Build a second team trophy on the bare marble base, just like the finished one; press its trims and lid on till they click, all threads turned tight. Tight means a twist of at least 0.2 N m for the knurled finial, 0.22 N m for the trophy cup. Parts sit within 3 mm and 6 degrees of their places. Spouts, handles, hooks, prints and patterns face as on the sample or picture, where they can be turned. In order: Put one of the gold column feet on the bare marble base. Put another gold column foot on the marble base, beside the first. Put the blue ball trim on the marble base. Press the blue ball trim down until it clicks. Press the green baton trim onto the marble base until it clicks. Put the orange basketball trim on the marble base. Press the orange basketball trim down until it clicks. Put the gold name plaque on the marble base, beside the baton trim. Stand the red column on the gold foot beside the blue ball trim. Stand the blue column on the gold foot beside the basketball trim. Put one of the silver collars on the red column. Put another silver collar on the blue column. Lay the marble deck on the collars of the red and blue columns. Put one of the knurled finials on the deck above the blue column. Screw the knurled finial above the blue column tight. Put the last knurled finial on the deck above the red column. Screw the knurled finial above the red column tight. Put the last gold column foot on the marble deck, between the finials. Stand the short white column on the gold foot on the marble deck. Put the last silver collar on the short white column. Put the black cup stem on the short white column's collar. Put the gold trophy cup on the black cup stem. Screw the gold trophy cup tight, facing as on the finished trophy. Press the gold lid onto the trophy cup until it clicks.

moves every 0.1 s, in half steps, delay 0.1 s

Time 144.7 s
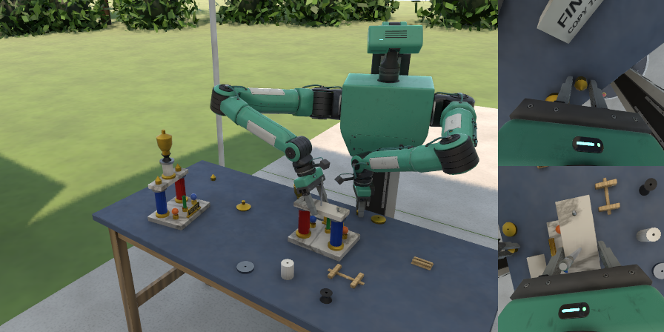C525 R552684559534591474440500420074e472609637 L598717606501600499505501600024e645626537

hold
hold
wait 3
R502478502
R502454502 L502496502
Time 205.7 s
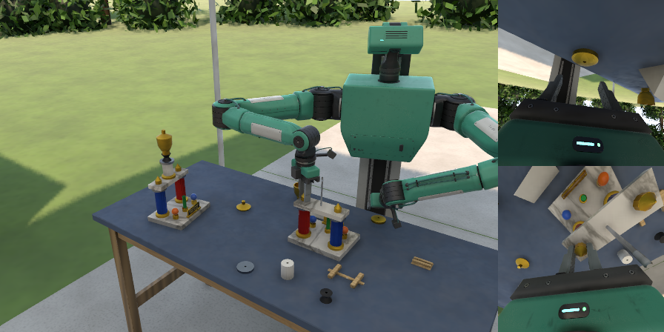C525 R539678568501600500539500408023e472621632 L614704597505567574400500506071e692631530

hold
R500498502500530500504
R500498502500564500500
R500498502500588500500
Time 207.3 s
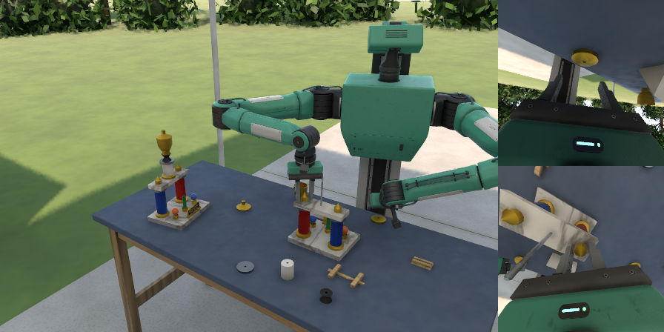C525 R539678568501600501401501485031e472621632 L613704597505567574400500506071e692631530

R502498502500396500500
R502496502498390500500
R502496502498390500500
R502498502498388500500e500500498
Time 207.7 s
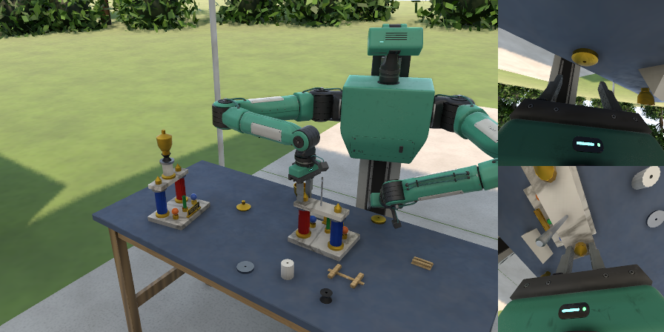C525 R539678568500600500450500413031e472621632 L613704597505567574400500506071e692631530

R502498502500390500500
R502498502500390500500
R502502502498394500500
R502498500498416500500
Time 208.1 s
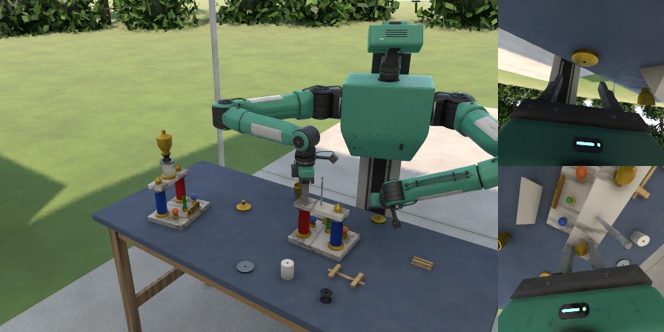C525 R539678568501600500519500402031e472622632 L613704597505567574400500506071e692631530

R500496502500446502488e501496496 Le500504500
R500498502500500502500
R502498502500552500500
R502498502500586500500
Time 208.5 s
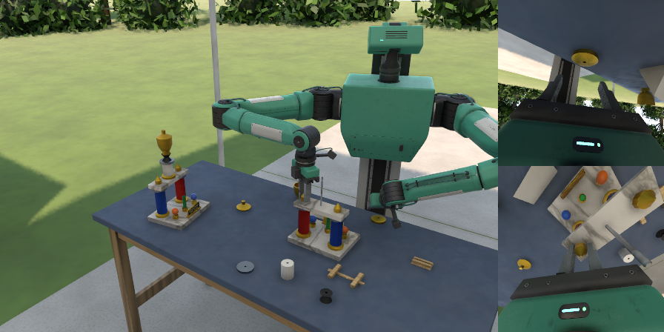C525 R539678568500600500524500403024e472622632 L614704597505567574400500506071e692631530

R502498502500604500494e500496498
R502498502500610500500
R502498502502610500500
R502498502502610500500e500500498
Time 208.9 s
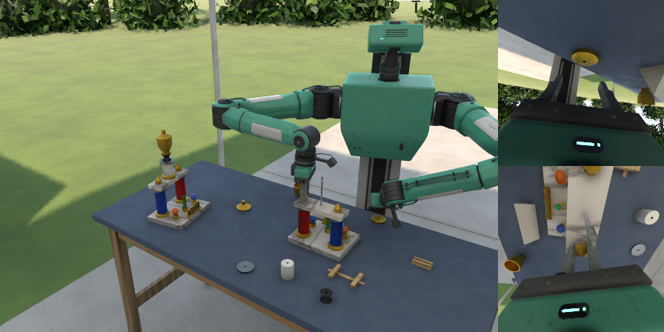C525 R539678568500600500448500415024e473622632 L614704597505567574400500506071e692630530

R502498502500610500500
R502498502500610500500
R502498502502606500500e503496495
R502498502502586500500
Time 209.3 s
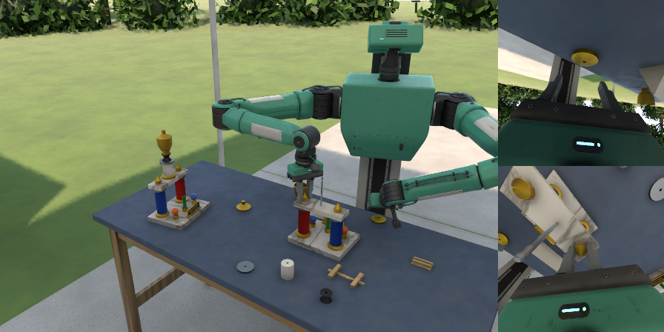C525 R539678568500600501402500479024e473621632 L613704597505567574400500506071e692631530

R502496502500556500510
R502496502500500498507
R500498502500448498500
R500500502500414500500
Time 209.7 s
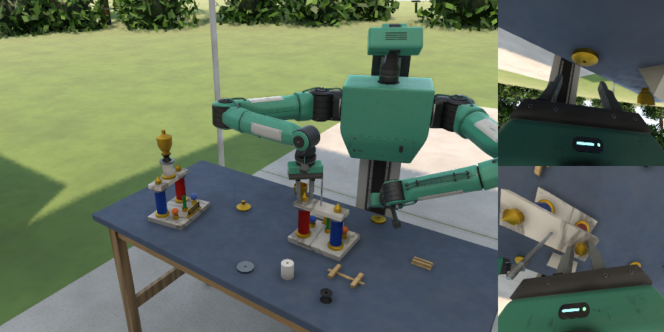C525 R539678568501600501401501484031e472621632 L613704597505567574400500506071e692631530

R502500502498398502500e501498496
R502498502498390500500
R502496502500390500500
R502498502500390500500
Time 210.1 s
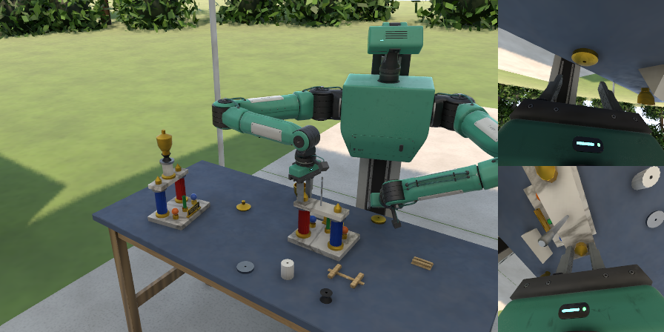C525 R539678568500600501442501419031e472621632 L614704597505567574400500506071e692631530

R502498500498390500500e503498495
R500498500498388500500
R500498502498394500500
R502500502500414500500
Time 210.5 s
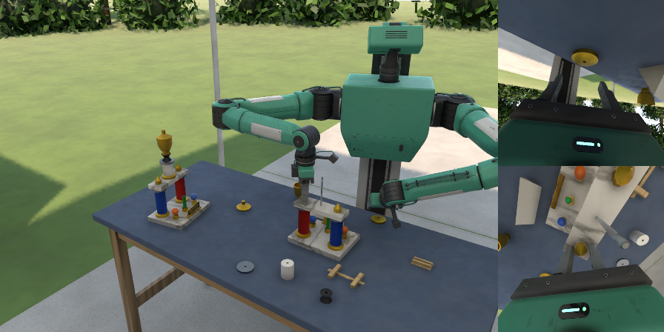C525 R539678568500600500519500402031e472622633 L614704597505567574400500506071e692631530

R502498502500446500488
R502498502500500500500
R502498502500552502500e501492496
R502498502500586500500
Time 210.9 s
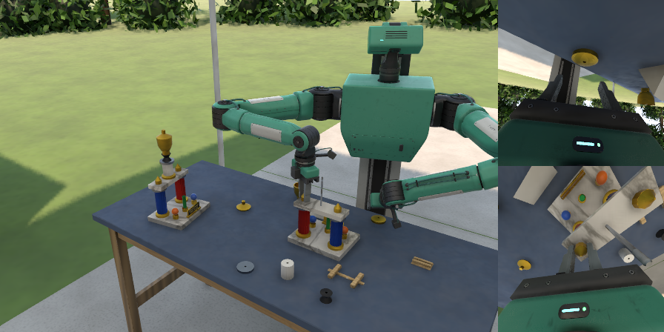C525 R539678568500600500515500401024e472621632 L613704597505567574400500506071e692631530

R502498502500604500494
R502498502502608500500
R502498502502610500500e500500498
R502498502502610500500
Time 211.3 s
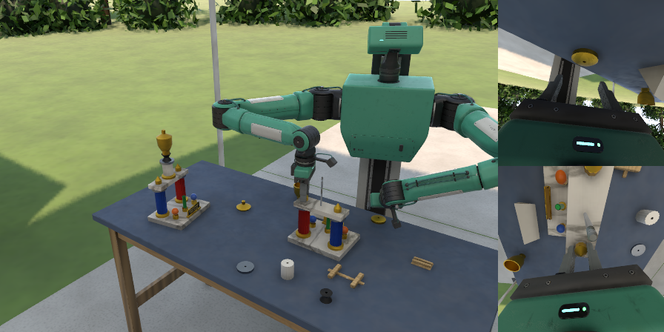C525 R539678568500600500439500421024e472621632 L613704597505567574400500506071e692631530

R502498502502612500500
R502498502502610500500e500498498
R502496502500606500500
R502496502500586500500
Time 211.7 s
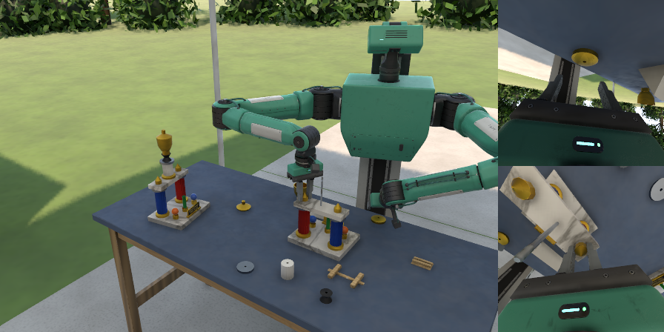C525 R539678568500600500402500480024e473621632 L613704597505567574400500506071e692630530

R502496502500554500510
R502496502500500500507e502494498
R500498502500448500500
R500498502500414500500
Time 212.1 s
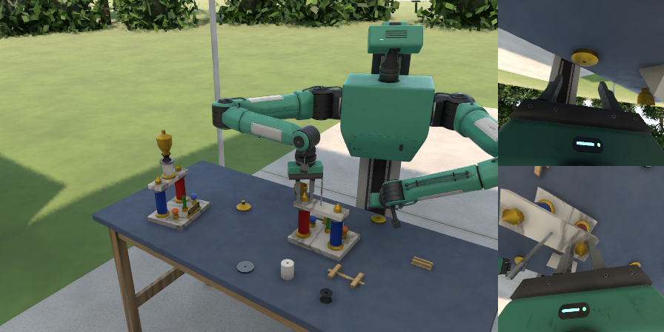C525 R539678568500600500401500484031e472621632 L614704597505567574400500506071e692631530

R502498502500398500500
R502498502500390500500e500500498
R502498500500390500500
R502498500498390500500
